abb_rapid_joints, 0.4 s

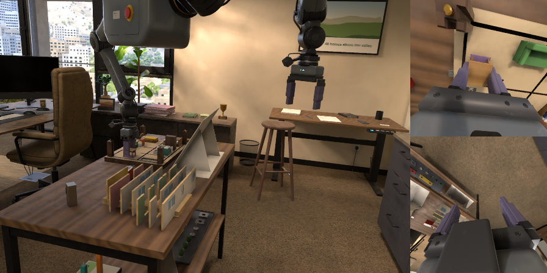R joints -34 127 9 125 -49 9 143, 367 -388 402, 0 0 -100, 0 -100 0, 94. L joints 9 72 -83 101 -18 -28 43, 134 415 49, 0 0 -100, 81 59 0, 43. Torso joints 689. Base. Camera -552 -998 544, 62 74 -25, 78 -63 5
T_ROB_R: MoveAbsJ [-33.6,126.9,8.9,125.1,-48.8,8.8,142.6], vmax, fine, tool0;
T_ROB_R: g_MoveTo 94.0;
T_ROB_L: MoveAbsJ [9.1,72.0,-83.3,100.6,-17.7,-27.9,42.6], vmax, fine, tool0;
T_ROB_L: g_MoveTo 42.8;
Set_torso [689.3];
Set_base [0.0,0.0,0.0];

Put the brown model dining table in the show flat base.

T_ROB_R: MoveAbsJ [-33.6,126.9,8.9,125.1,-48.9,8.8,142.6], vmax, fine, tool0;
T_ROB_L: MoveAbsJ [9.1,71.8,-83.3,100.5,-17.7,-28.0,42.6], vmax, fine, tool0;
T_ROB_L: g_MoveTo 55.1;
